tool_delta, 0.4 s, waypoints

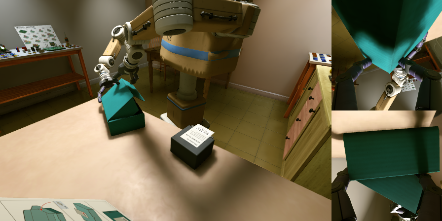R -274 390 738, 48 31 -82, 87 -13 47, 121, tips 0 -73 145, 0 65 148. L -205 309 734, -38 79 48, -87 -13 -48, 52, tips 0 30 144, 0 -38 147. Base. Camera 465, 1 54 84, 100 -2 0

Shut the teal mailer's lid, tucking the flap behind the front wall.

R496501500499500503498t500508502i500506498 L510515511502502499507t500512503i500503499 B500500500
